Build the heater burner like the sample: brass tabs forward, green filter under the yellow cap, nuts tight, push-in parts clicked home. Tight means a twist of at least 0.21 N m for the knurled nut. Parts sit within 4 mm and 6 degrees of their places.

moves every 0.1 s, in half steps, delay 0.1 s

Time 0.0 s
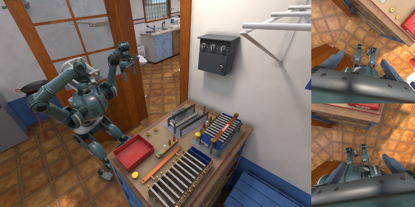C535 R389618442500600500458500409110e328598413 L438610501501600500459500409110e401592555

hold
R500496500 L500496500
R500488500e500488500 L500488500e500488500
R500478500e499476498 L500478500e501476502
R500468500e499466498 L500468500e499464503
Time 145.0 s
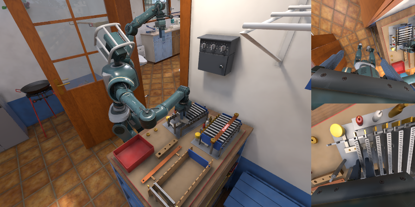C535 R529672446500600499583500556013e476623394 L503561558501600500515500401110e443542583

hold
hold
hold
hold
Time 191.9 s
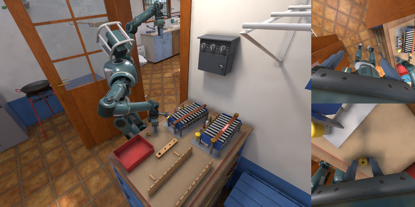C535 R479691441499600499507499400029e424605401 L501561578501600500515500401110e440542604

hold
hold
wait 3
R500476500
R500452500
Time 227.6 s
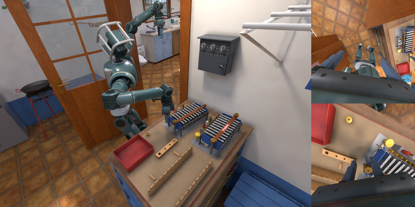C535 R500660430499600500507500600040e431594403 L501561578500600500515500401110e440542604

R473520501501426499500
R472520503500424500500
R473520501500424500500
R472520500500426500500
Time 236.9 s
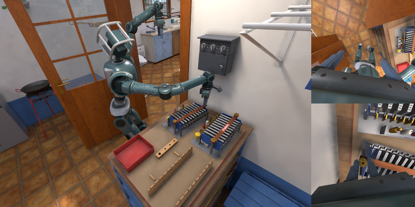C535 R573664471500600499447499415025e501619452 L501561578501600500515500401110e440542604

R500504500501610501500
R500504500501610501500
R500504500501610501500
R500504500501610501500
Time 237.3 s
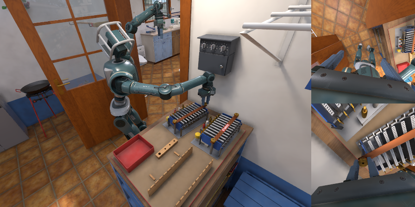C535 R573664471499600499400499491025e502619453 L501561578501600500515500401110e440542604

R500504500501610501500
R500504500501610501500e501514504
R501504501501610501500
R501504501501610501500
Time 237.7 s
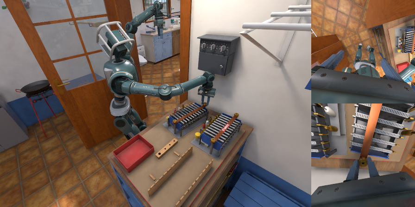C535 R573664471500600500425500566025e501621453 L501561578501600500515500401110e440542604

R503504500501604501500
R503504500501578501500
R503504500503552500500
R503504500503540500500
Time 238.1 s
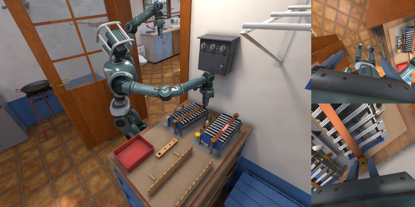C535 R573664471500600500477500597025e501622453 L500561578501600500515500401110e440542604

R503504500503538500500
R503504500503538500500
R503504500503542500500
R503504500503566500500
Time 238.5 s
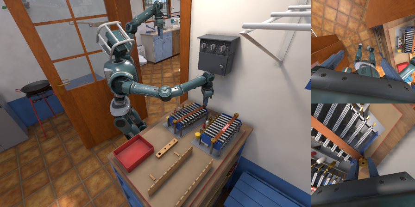C535 R573664471500600500506500600025e501622453 L500561578501600500515500401110e440542604

R503504500503594500500
R504504499503608500500
R504504499503610500500
R503504497503610500500
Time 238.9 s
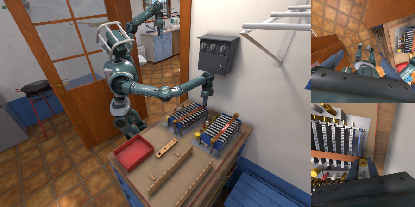C535 R573664471501600500564499577025e501623453 L501561578501600500515500401110e440542604

R503504497500610500500
R503504497500610500500
R503504497500610500500e500514508
R503504497500610500500
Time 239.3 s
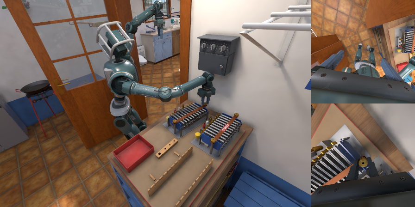C535 R573664471501600500600499496025e501625454 L501561578501600500515500401110e440542604

R501504496500608500500
R500504497501596501500
R500504497501578501500
R500504497500544500500
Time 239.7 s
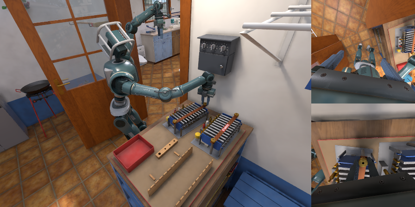C535 R573664471501600499571498430025e502627456 L501561578501600500515500401110e440542604

R500504497500516500500
hold
hold
R500500500
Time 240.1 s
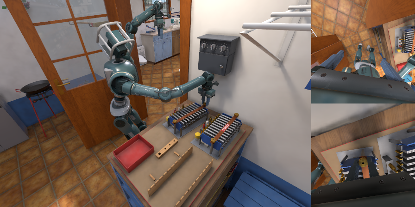C535 R573664471501600499562498421025e502627456 L501561578501600500515500401110e440542604

hold
hold
hold
R500502497500466500511
R500504497500430500500
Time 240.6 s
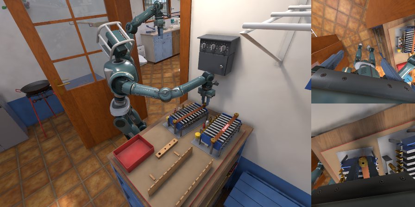C535 R573664471501600499564498423025e502627456 L501561578501600500515500401110e440542604

R501504499500408500500
R500500500500398500500
R500498500499392499500
R500498500500392497500
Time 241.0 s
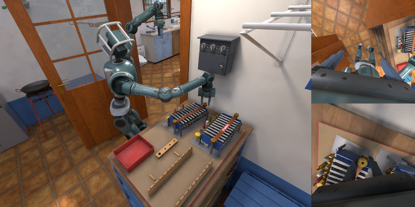C535 R573665471501600500599499484036e501626454 L501561578501600500515500401110e440542604

R501500501500392500500
R500500500500392500500
R499500501500392500500
R500500500499392499500
